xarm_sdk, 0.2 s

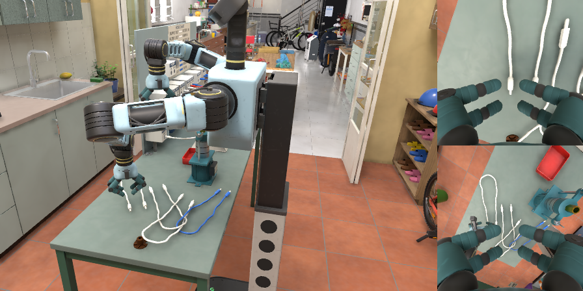R 355 -73 346, 3 -5 -100, -83 -55 0, 22, tips 19 -19 109, 19 19 109, -19 19 109, -19 -19 109. L 420 98 54, 1 -2 -100, -83 -56 0, 23, tips 19 20 109, 19 -19 109, -19 -19 109, -19 19 109. Base. Camera -134 1056 722, 20 -90 -40, -97 -23 3
right.set_servo_cartesian([355.5, -73.1, 346.0, 179.9, -3.1, -56.5])
right.set_gripper_position(171)
right.move_thumb(18.8, -19.4, 109.2)
right.move_index(18.6, 19.2, 109.1)
right.move_middle(-18.6, 18.9, 109.2)
right.move_ring(-18.6, -19.2, 109.5)
left.set_servo_cartesian([419.8, 97.8, 54.1, 180.0, -1.3, -56.3])
left.set_gripper_position(173)
left.move_thumb(18.5, 19.6, 108.8)
left.move_index(18.6, -19.4, 109.3)
left.move_middle(-18.6, -19.1, 109.2)
left.move_ring(-18.6, 18.9, 109.2)
base.move(0.0, 0.0, 0.0)

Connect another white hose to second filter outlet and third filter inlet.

right.set_servo_cartesian([355.7, -73.7, 345.8, 179.9, -3.0, -56.5])
right.move_thumb(18.8, -19.3, 109.2)
right.move_index(18.6, 19.7, 109.1)
right.move_middle(-18.6, 18.8, 109.2)
right.move_ring(-18.6, -19.5, 109.1)
left.set_servo_cartesian([426.8, 86.6, 10.0, 180.3, -0.5, -56.1])
left.set_gripper_position(176)
left.move_thumb(18.5, 19.8, 109.2)
left.move_index(18.6, -19.6, 108.9)
left.move_middle(-18.6, -19.5, 109.4)
left.move_ring(-18.6, 18.8, 109.2)
